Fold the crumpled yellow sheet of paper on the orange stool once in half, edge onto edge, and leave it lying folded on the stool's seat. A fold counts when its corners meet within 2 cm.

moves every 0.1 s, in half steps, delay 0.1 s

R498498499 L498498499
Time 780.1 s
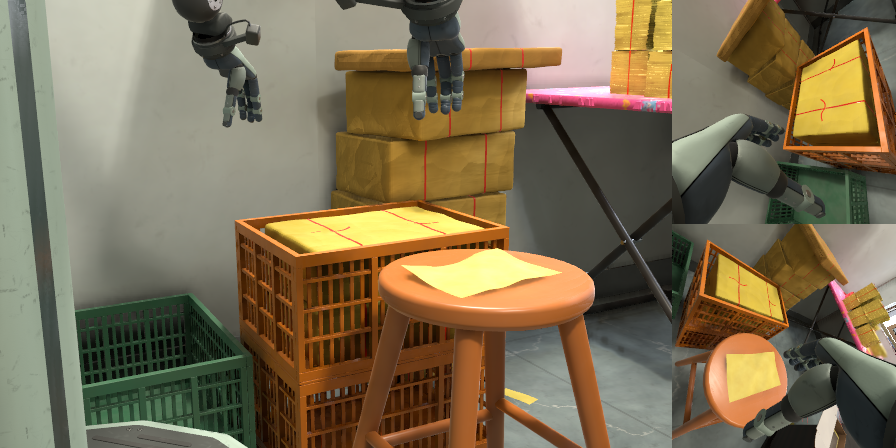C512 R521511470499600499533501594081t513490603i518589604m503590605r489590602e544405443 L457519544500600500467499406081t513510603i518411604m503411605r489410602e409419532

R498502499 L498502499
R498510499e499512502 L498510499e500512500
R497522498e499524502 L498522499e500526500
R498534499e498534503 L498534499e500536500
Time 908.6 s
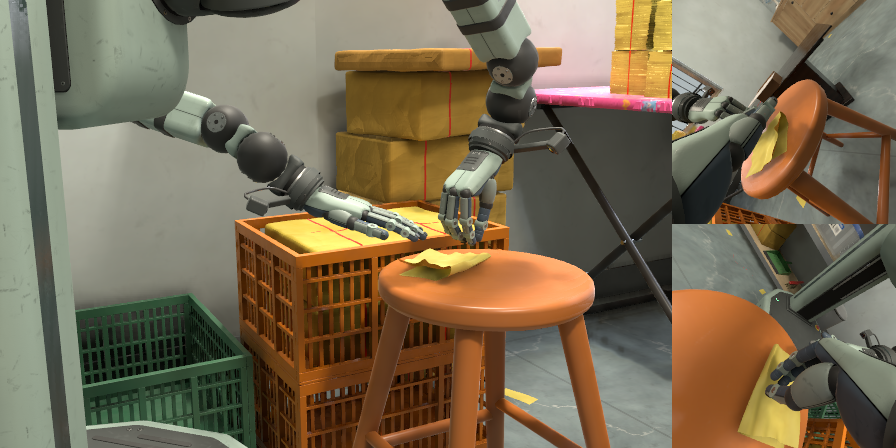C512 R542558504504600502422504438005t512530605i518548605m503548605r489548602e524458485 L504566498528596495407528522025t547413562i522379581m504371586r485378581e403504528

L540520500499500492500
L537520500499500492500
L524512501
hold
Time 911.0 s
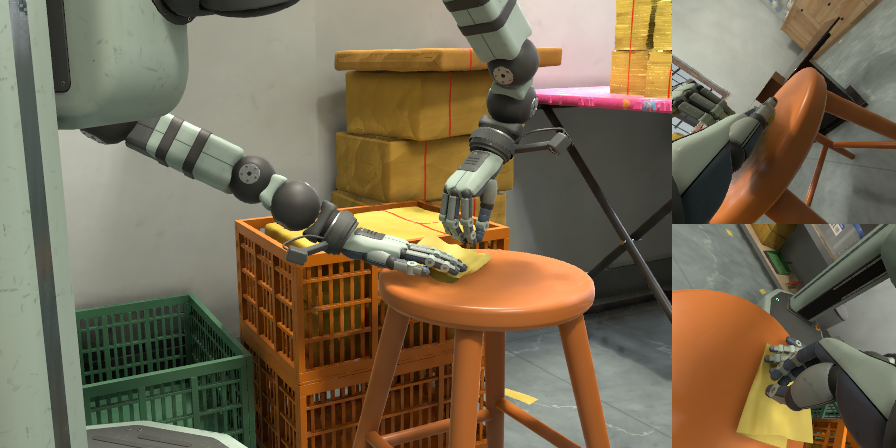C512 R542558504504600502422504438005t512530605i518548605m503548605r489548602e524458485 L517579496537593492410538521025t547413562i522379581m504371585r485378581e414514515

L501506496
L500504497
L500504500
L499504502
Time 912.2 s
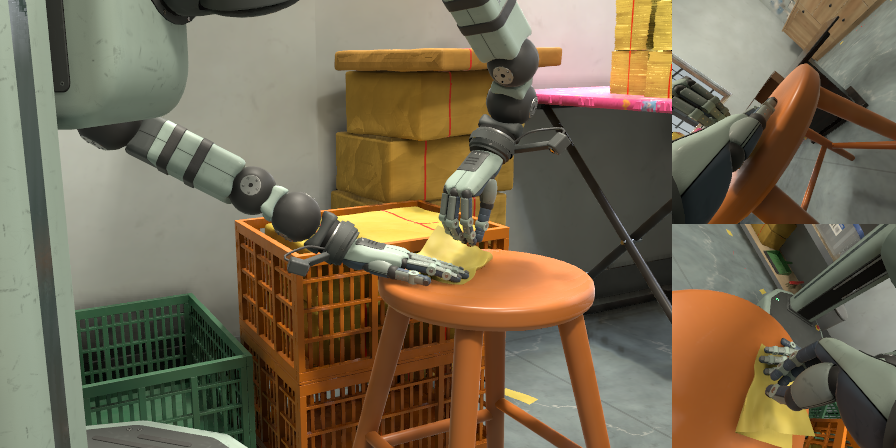C512 R542558504504600502422504438005t512530605i518548605m503548605r489548602e524458485 L518582496538592491410539520026t547412562i522379580m504369584r485377581e415515513

L497498500i501502502
L497498500500500503500i501502502
Lr500502502
Li500500501m500501500
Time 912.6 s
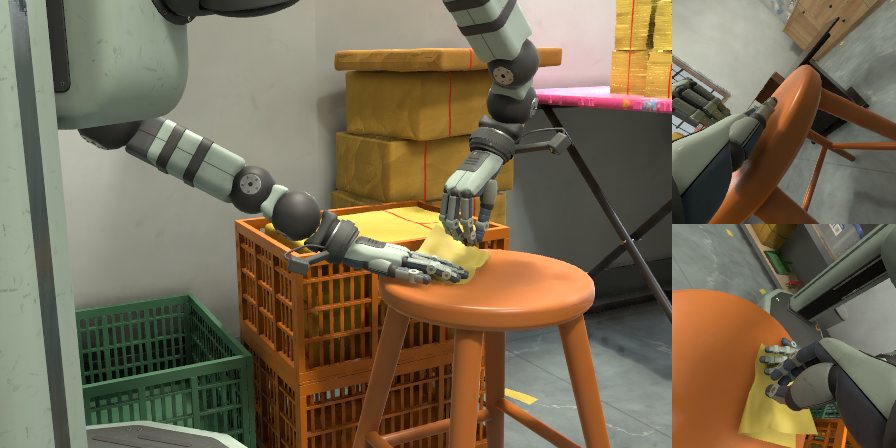C512 R542558504504600502422504438005t512530605i518548605m503548605r489548602e524458485 L518581496539592491410540520025t547412562i523380581m504371586r485378582e415515513

Lm500501500
Lm500501499
Li499500500m500501499
Lm500501498r499500501
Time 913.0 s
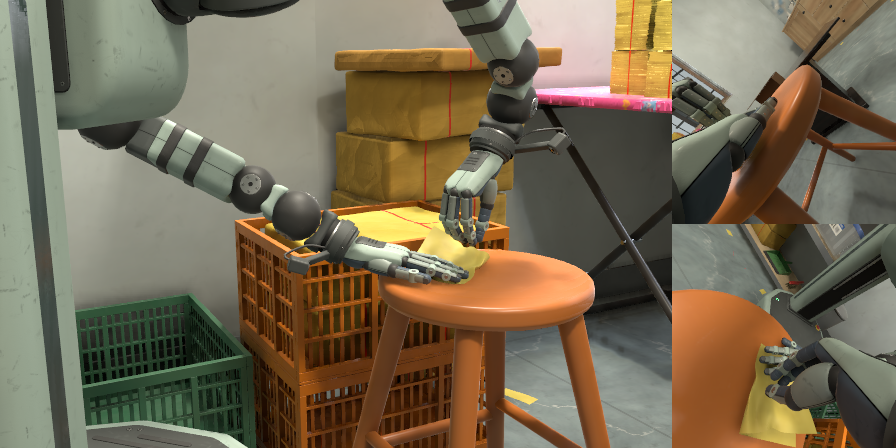C512 R542558504504600502422504438005t512530605i518548605m503548605r489548602e524458485 L518581495539592491410540520025t547412562i523380582m503371586r485379582e415515513

Rt499486500 Lm500500497
Rt497474500 Li500500499m500499496
Rt495468500 Lm500501499r500501501
Rt495472498 Li500501500m500499500
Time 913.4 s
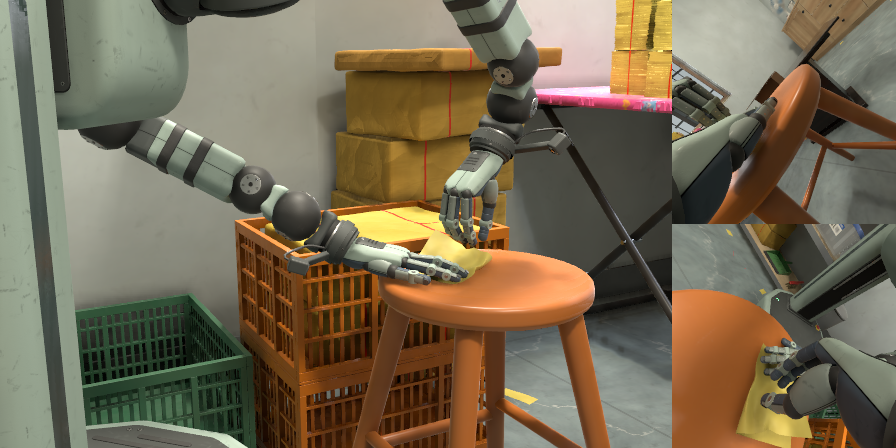C512 R542558504504600502422504438021t511514605i518548605m503548605r489548602e524458485 L518582496538592491410539520026t547412562i522379580m503370582r485378581e415515513

Rt496475495 Lm500498500
Rt497478492 Lm500498500
Li500500501m500502504r500501500
Lm500503504r500501500
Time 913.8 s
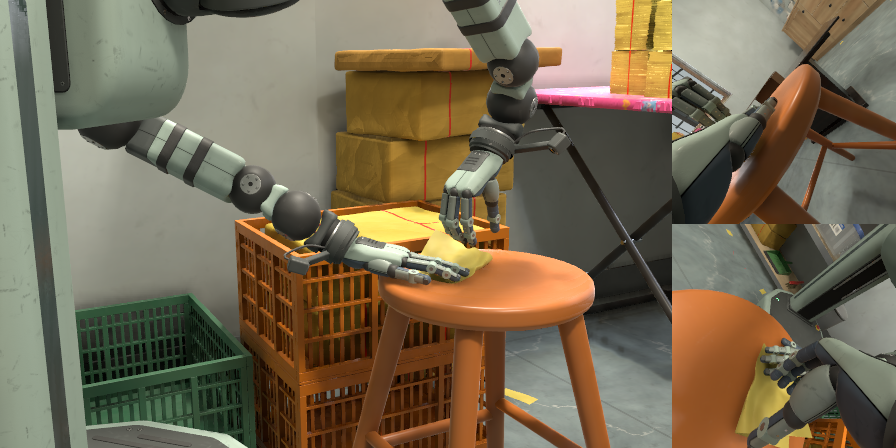C512 R542558504504600502422504438051t506484601i518548605m503548605r489548602e524458485 L518581496538592491410539520026t547412562i522380580m503368582r485378582e415515513

Lr500501499
Lr500501499
Lr500502499
Lr500501498
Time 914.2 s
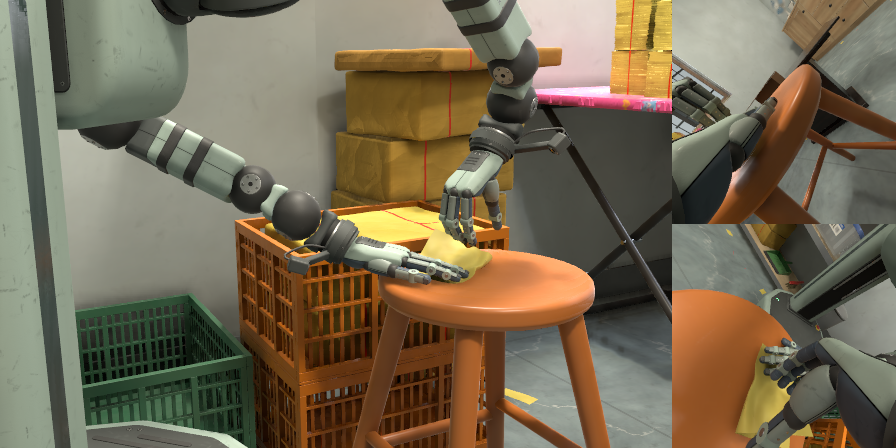C512 R542558504504600502422504438055t505480599i518548605m503548605r489548602e524458485 L518581496538592491410539520025t547412562i522379581m503370585r485378582e415515513

Lm500502502r499500496
Lm501502502r499500498
Lr499499498
Li500501501m501503503r500499501
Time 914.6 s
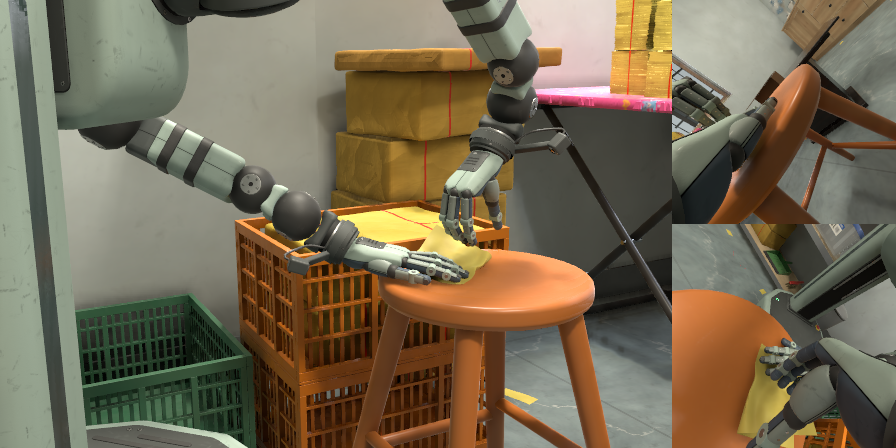C512 R542558504504600502422504438056t505480598i518548605m503548605r489548602e524458485 L518582496538592491410539520026t547412562i522379581m503370584r485379579e415515513

R496502499 Lr501500503
R493514500501498498500
R491524498 Lm500503504
R492526497500498500500 Li500501501
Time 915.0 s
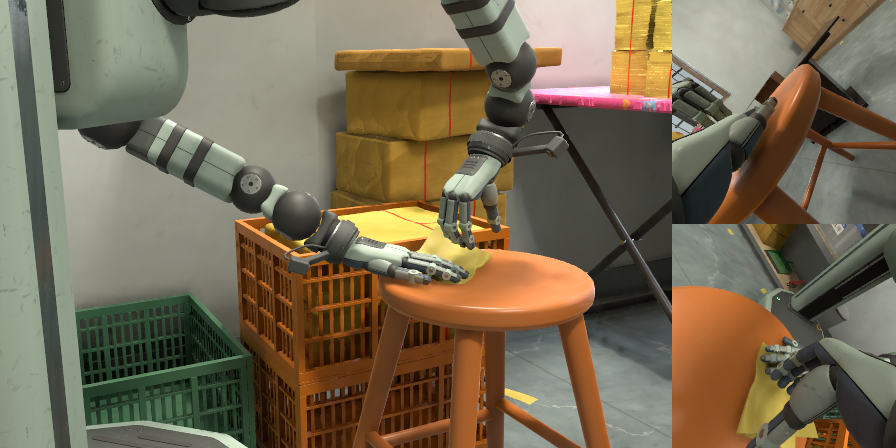C512 R541560504504600502422505437056t505479598i518548605m503548605r489548602e524458486 L518582496538592491410539520025t547412562i522379581m504370584r485378581e415515513

R495524496500498500500
R499518494
R502512494 Li500501501m500504504
R505510494 Lr500501501
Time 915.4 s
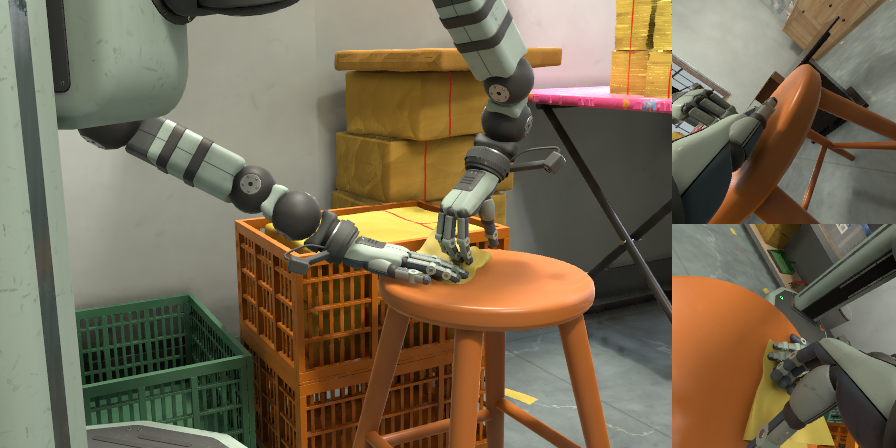C512 R541565503504600502423505436056t505479598i518548605m503548605r489548602e524462487 L518581496538592491410539520025t547412562i522379581m504370585r485378581e415515513

R508510493
R506506495 Lr500501501
R507502498
R510500503 Lr500501501
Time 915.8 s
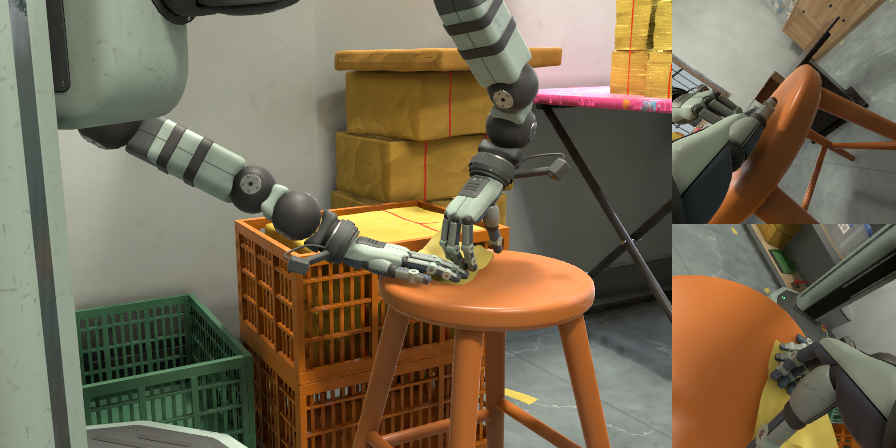C512 R542567502504600502423505436057t505479598i518548605m503548605r489548602e525465486 L518581496538592491410539520025t547412562i522380581m504371585r485378582e415515513

R512500507 Lm500504504
R511500513
R507498515 Lr500500501
R505498516 Lm500504505
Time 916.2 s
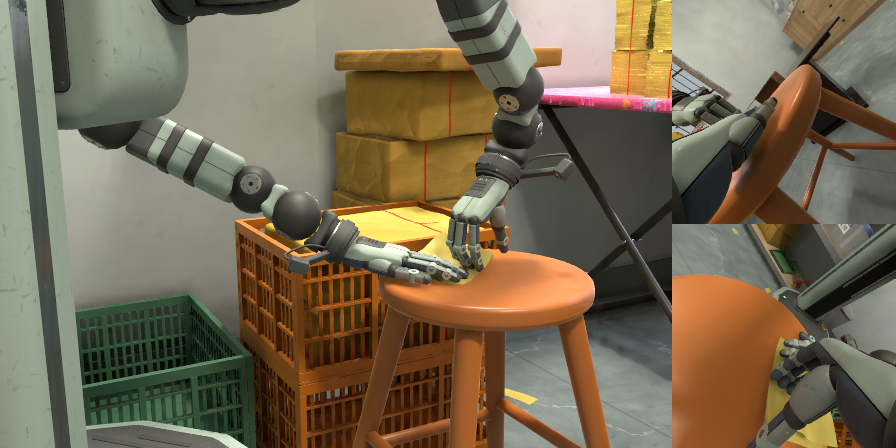C512 R545567504504600502423504436057t505479598i518548605m503548605r489548602e526467486 L518581496538592491410539520025t547412562i522380581m504371585r485379582e415515513

R503498512
R502498507 Lr500500499
Lr500499498
R498498499
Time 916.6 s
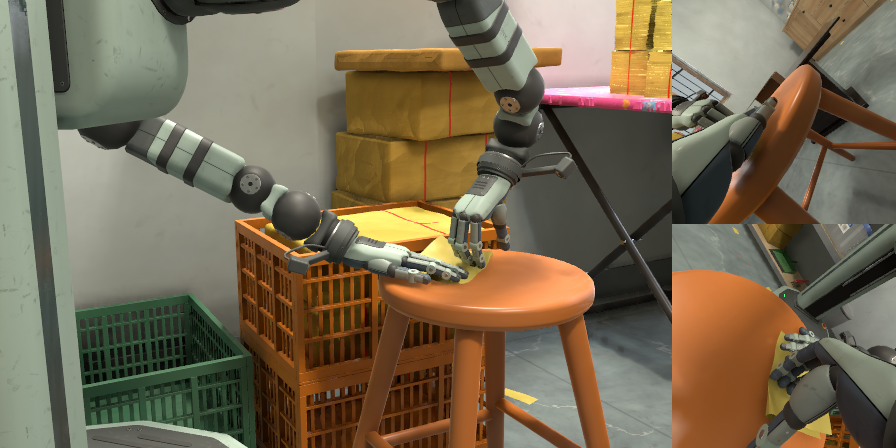C512 R546567506504600502423505436057t505478598i518548605m503548605r489548602e526469486 L518581496539592491410540520025t547412562i522380581m504371586r485379583e415515513

Lr500499498
Li501500501
hold
R499500502 Lr500499497
R502500507 Li500499499r500499497
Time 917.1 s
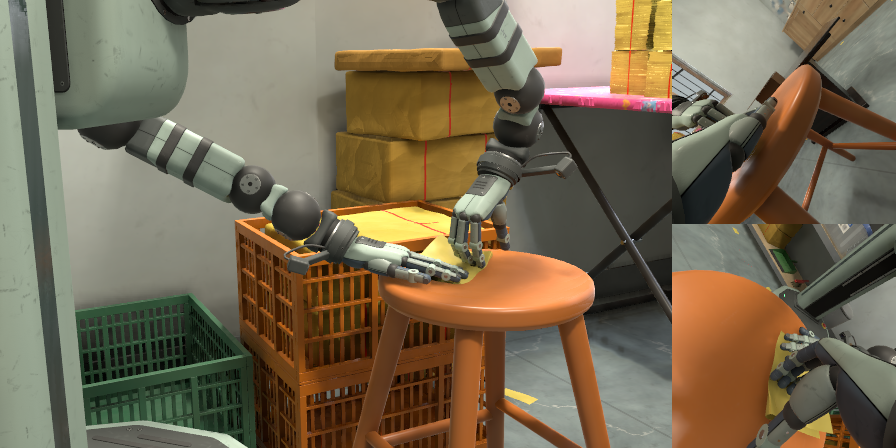C512 R545567506504600502423505436057t505478597i518548605m503548605r489548602e526469486 L518581496539592491410540520025t547412562i523379582m504371586r485379583e415515513

R505500511 Li500499498r500499497
R508498513 Lr500499496
R507498515501500498500 L497502498r500498495
R507500515 L497502498i500499498m501504504r500498495
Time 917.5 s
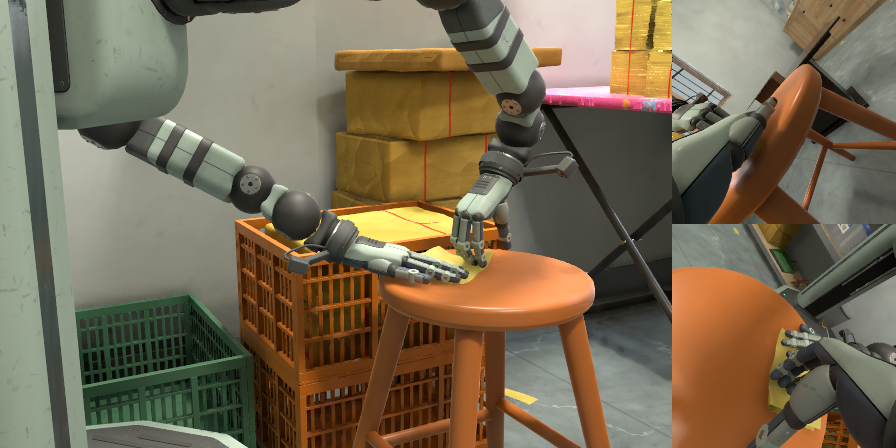C512 R547567509504600502423504436058t505478597i518548605m503549605r489548602e526471485 L518581496539592491410540520025t547412562i523380582m503371586r485378582e415515513

R505500511m500499500 Li500499498r500500501
Lr500500501
Li500499498r500501502
Li500499497r500501502
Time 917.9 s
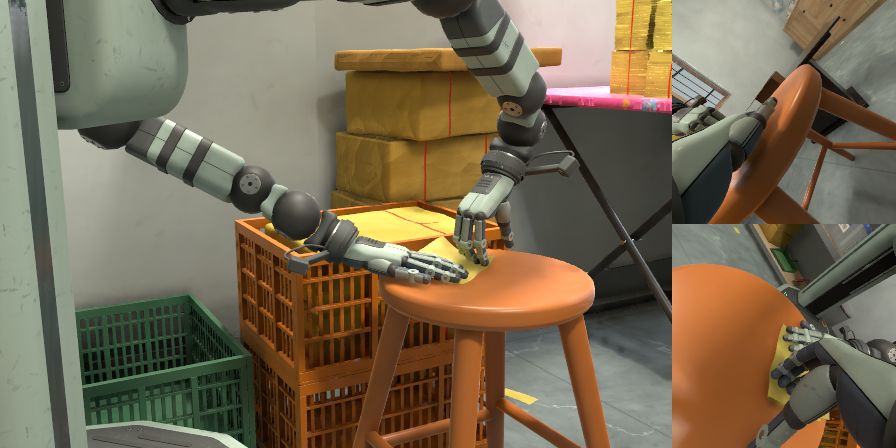C512 R548567510504600502423505436059t505478597i518550606m503549606r489548602e526474485 L518581496538592491410539520025t547412562i522380582m503371585r485377580e415515513

R499500502 Li500499497m502504504
Li501499497
Li501499496
Li501498495m502504505
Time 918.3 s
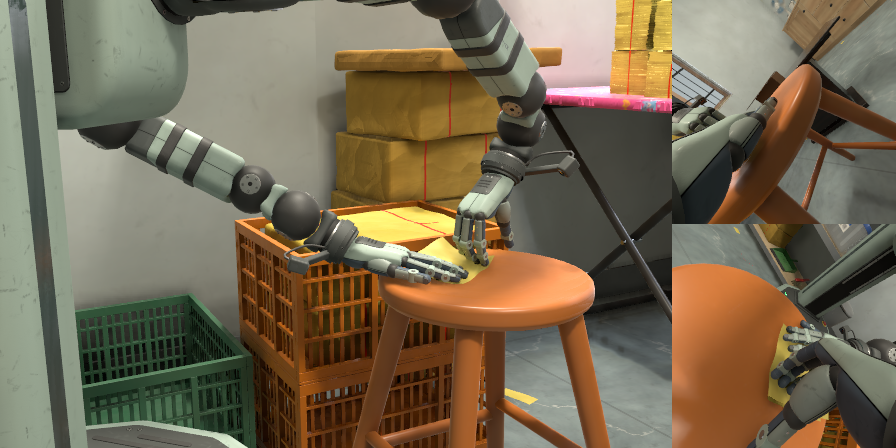C512 R548567511504600502423505436059t505478597i518550606m503549606r489548602e526474485 L518581496538592491410539520025t547412562i522379582m503371585r485378582e415515513

R500498503 Li501498495
R503498510 Li500501501
R505500514
R507500515 Lm503505505
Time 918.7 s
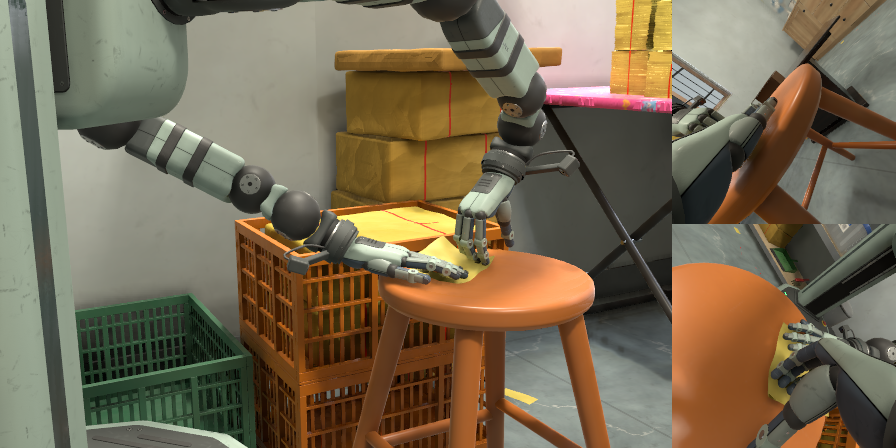C512 R548567512504600502423505436059t505478597i518550606m503549606r489548602e527475485 L518581496538592491410539520026t547412562i523378578m503371585r485378581e415515513

R506500512 Li500502503
R506498512
R505498511
Li500500501
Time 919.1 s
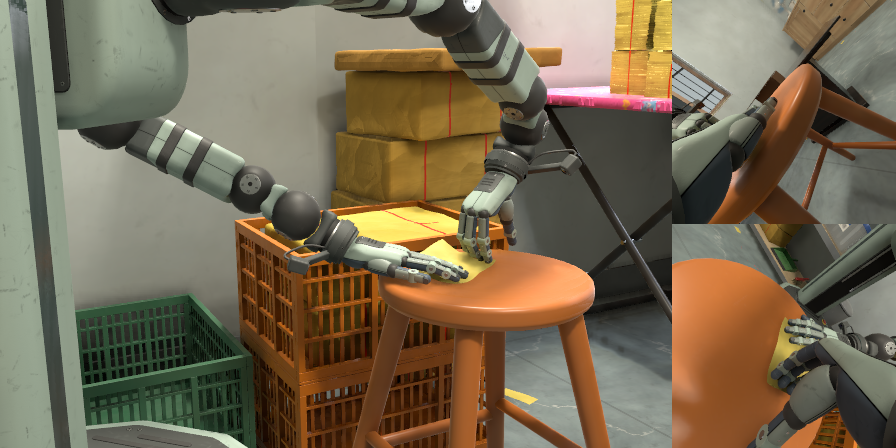C512 R550567515504600502423505436058t505478597i518549606m503548605r489548602e526479485 L518581496538592491410539520025t547412562i523380581m503371585r485378581e414515513

Li500499500m503505505
hold
hold
hold
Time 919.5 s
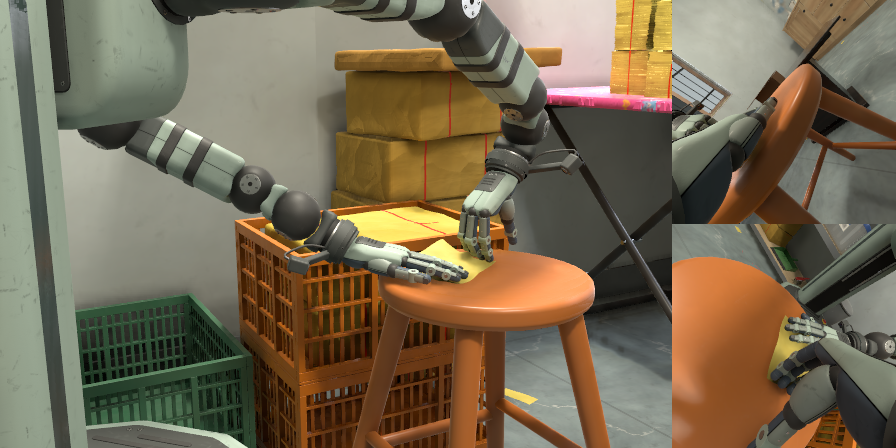C512 R550567515504600502423505436058t505478597i518548605m503548605r489548602e526481485 L518581496538592491410539520025t547412562i523379581m504371585r485378581e414515513

R497500498 Li500500499
R498502496 Li500499499
Li500501500
Lm502505506
hold
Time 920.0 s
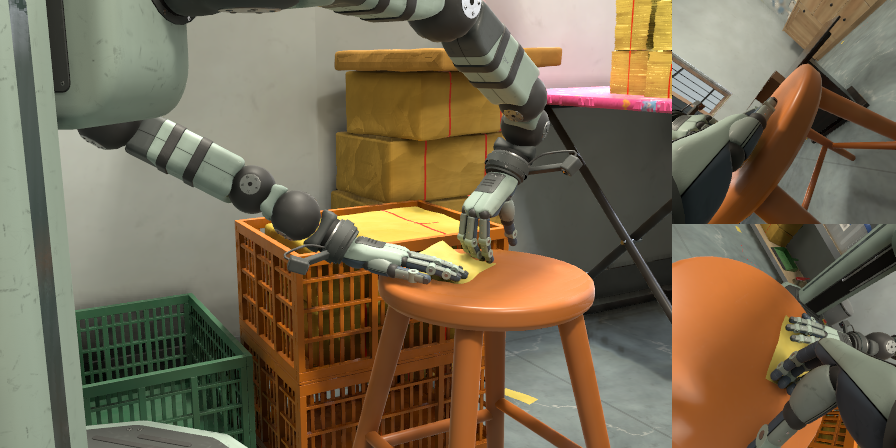C512 R550567515504600502423505436057t505478597i518548605m503548605r489548602e526481485 L518581496538592491410539520025t547412562i523379581m504371585r485378581e414515513

Lr500501501
hold
R498496499
R498490499 Lm502505505
R497482498e503494500 L497502498500500503500r500501500
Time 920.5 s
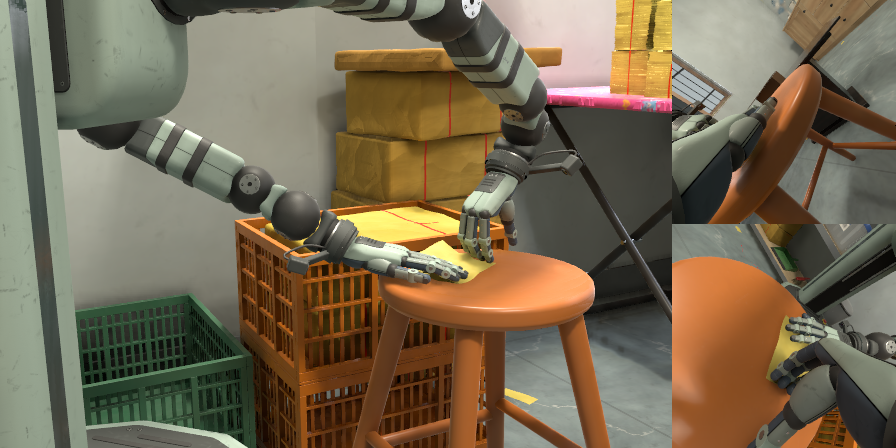C512 R550567515504600502423505436057t505478597i518548605m503548605r489548602e526481485 L518581496539592491410540520025t547412562i523380581m504371586r485378582e414515513

R497474498e505490496 L497494498502500504500
R500470497 L496482499502500507500
R501460498 L493470500501500508500
R501454498 L486460499501500508500m500503502
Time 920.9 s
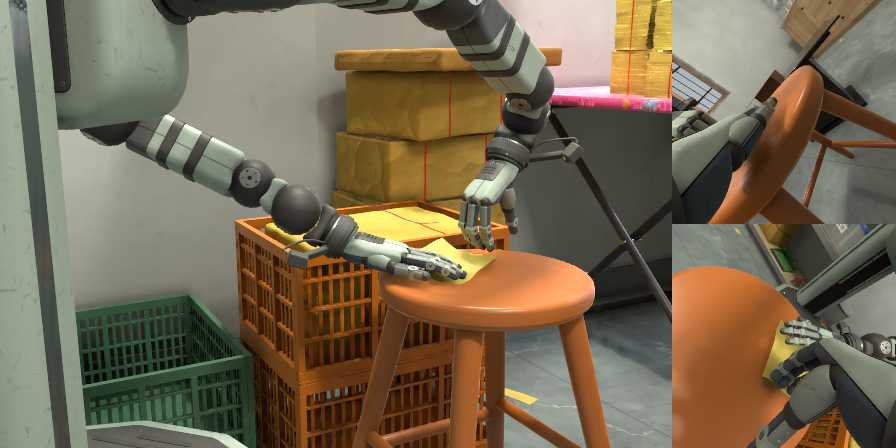C512 R550562515504600503423505436057t505478597i518548605m503548605r489548602e527477484 L517579496536593492409537520023t547412562i523380581m506374589r485379582e414514514

R501450498 L478454496504500508500m498498498r500500501
R502452497 L470452498504500508500m498496496
R501468498 L458454496504500508500m498496496r500499500
L446458500502500507500e459478539
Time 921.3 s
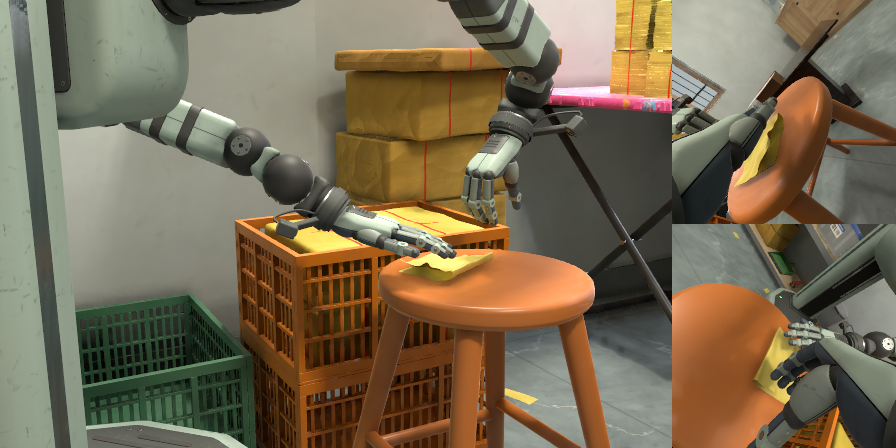C512 R551552515505600503423505436057t505478597i518548605m503548605r489548602e528469484 L512570496530595495407531520024t547412562i523380581m504373588r485379583e411508521

R498498499 L434462501502500507500e449482539
L424462506504500505500m500499499e440478541
L420466508504502505500e437476538
L417472511502502504500e434478533
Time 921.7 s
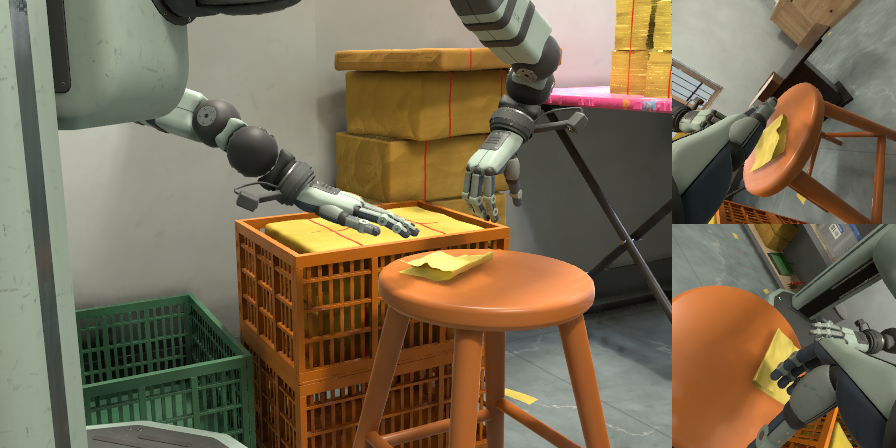C512 R551552515504600502423505436057t505478597i518548605m503548605r489548602e528468484 L497562497526596497406526521024t547412562i523380581m503371586r485378582e401503530

L415480512502500504500e430480528
L415484512500500503500e426482523
L414488516500500503500e421484519
L421492516e425488512
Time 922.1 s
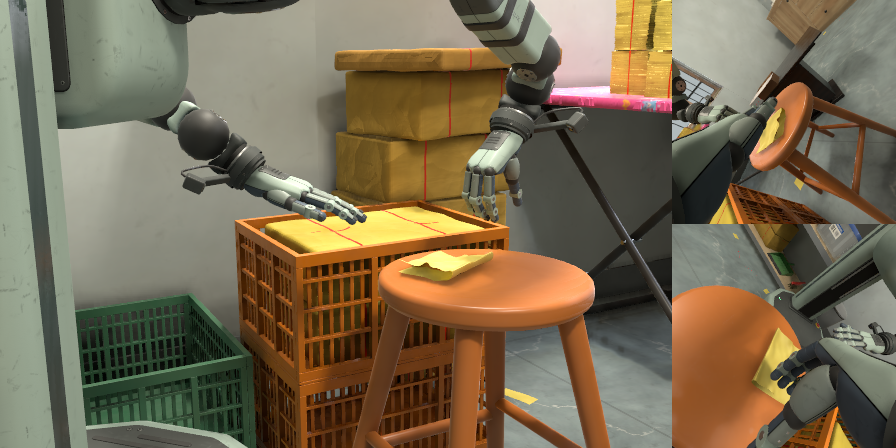C512 R551552515504600502423505436057t505478597i518548605m503548605r489548602e528468484 L480558499524597498405524522025t547412562i523380581m503371585r485378582e385499536

L447496511
hold
hold
hold
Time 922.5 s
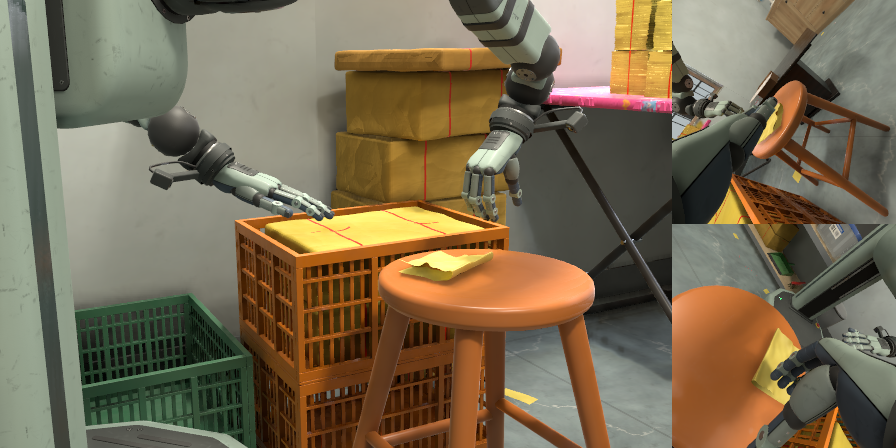C512 R551552515504600502423505436057t505478597i518548605m503548605r489548602e528468484 L471558501524597498405523522025t547412562i523380581m503371585r485378582e374497538

R503486490500514500500t503513506i500512501m500513501r500513501 L498500499
R507474480499530502500t508527507i500523500m500523500r501525500
R512470474499536504500t507521506i500526500m500527500r501523500
R510474473499536504500t505509502i500523499m500519500r501521499
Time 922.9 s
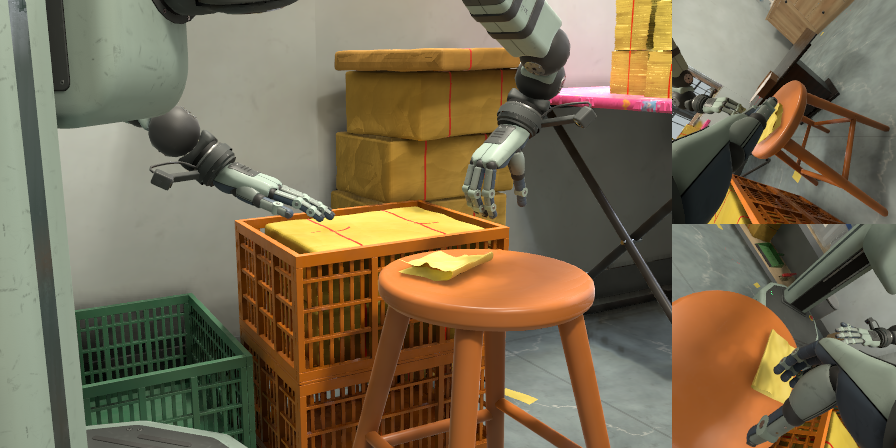C512 R553549513504600501415504447056t510495604i518563606m503563606r489565603e530466481 L471558501523597498405523522025t547412562i523380581m503371585r485378582e375497538

R511476471498536503500t502495500i500517499m500517499r500516499
R511476471499536502500t501491499i500514499m500514499r500514499
R512480469500536503500t500492499i500509499m500512500
R514482468499536504500t500495499i500505499m500507500r500506500
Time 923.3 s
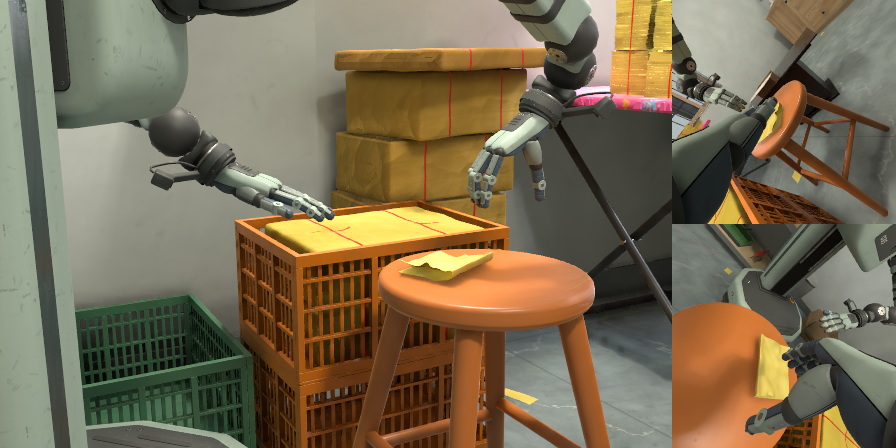C512 R555545507502600500404502471080t513493604i518586605m503585605r490585602e535460473 L471558501523597498405523522025t547412562i523380581m503371585r485378582e375497538

R515484466499534504500
R515484466499534504500r500502500
R516484465499536504500
R516484465501536506500
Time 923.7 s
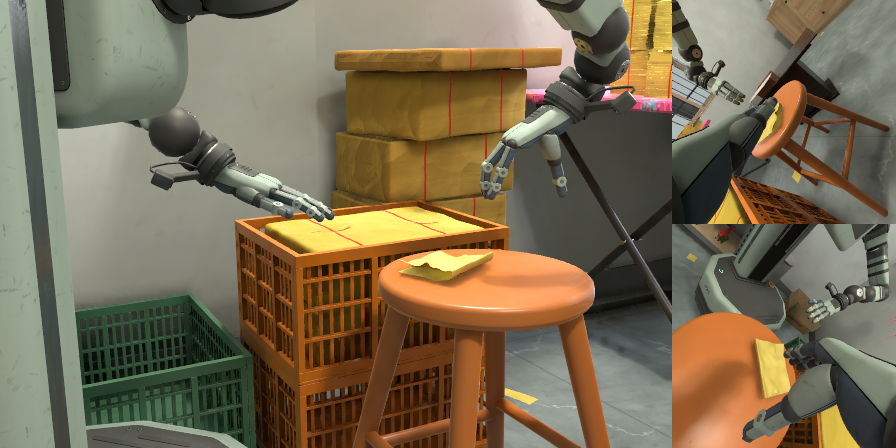C512 R559542500498600500400498497081t513489603i518589604m503590605r490590602e540457463 L471558501523597498405523522025t547412562i523380581m503371585r485378582e375497538

R516486462501536506500
R515488459501536506500
R514488461502536504500
R517488460502534504500
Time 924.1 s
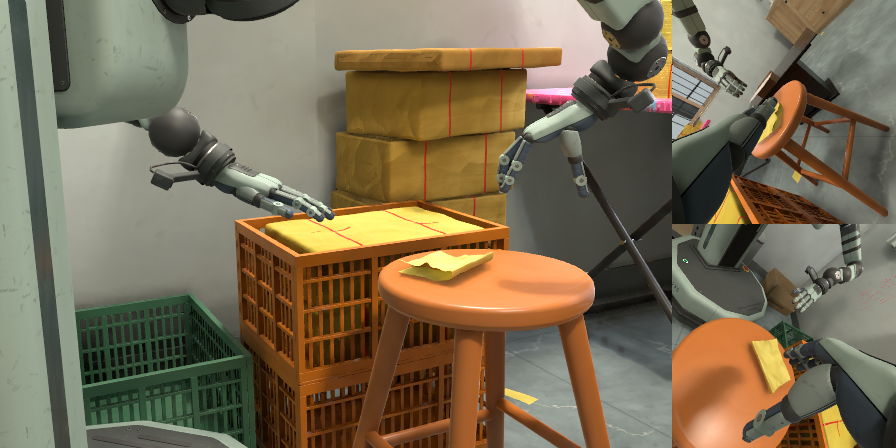C512 R562539492494600501403494524081t513489603i518589604m503590605r490590602e543454452 L471558501523597498405523522025t547412562i523380581m503371585r485378582e375497538

R518490459504534505500
R518492456502536507500
R517494453502536507500
R516494457504532505500
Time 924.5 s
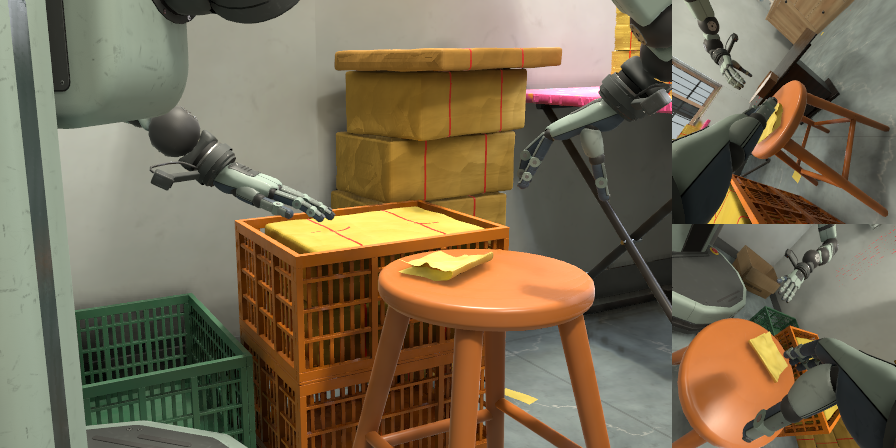C512 R566538483491599505413489548081t513489603i518589604m503590605r490590602e545452439 L471558501523597498405523522025t547412562i523380581m503371585r485378582e374497538

R507496473503520502500
R502498491
R498498499
hold
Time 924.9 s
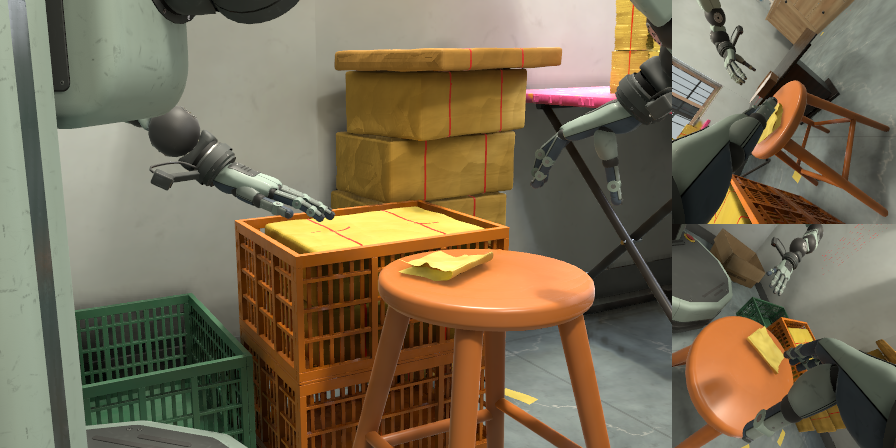C512 R568538479490599508419487558081t513489603i518589604m503590605r490590602e545452431 L471558501523597498405523522025t547412562i523380581m503371585r485378582e374497538

R498498499500500500500
hold
hold
hold
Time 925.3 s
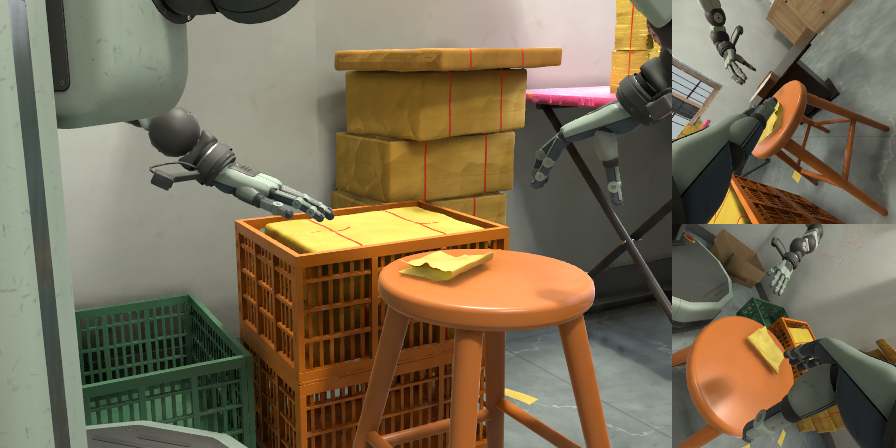C512 R568538479490599508419487558081t513489603i518589604m503590605r490590602e545453431 L471558501523597498405523522025t547412562i523380581m503371585r485378582e374497538

hold
hold
hold
hold
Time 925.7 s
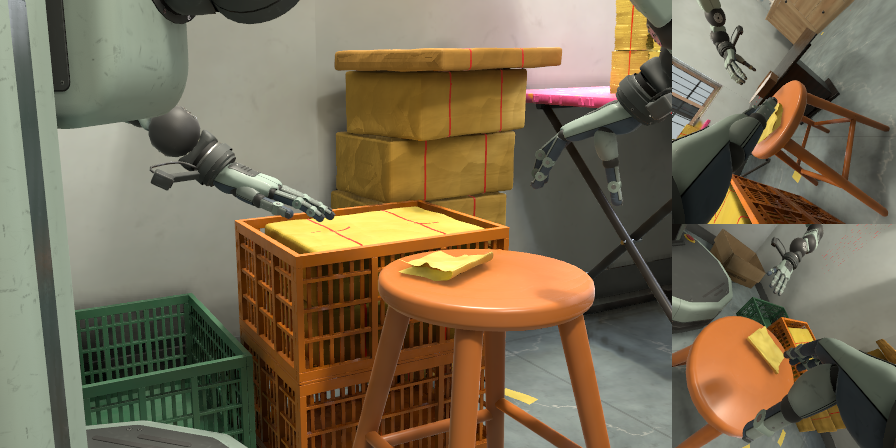C512 R568538479490599508419487558081t513489603i518589604m503590605r490590602e545453431 L471558501523597498405523522025t547412562i523380581m503371585r485378582e374497538

done
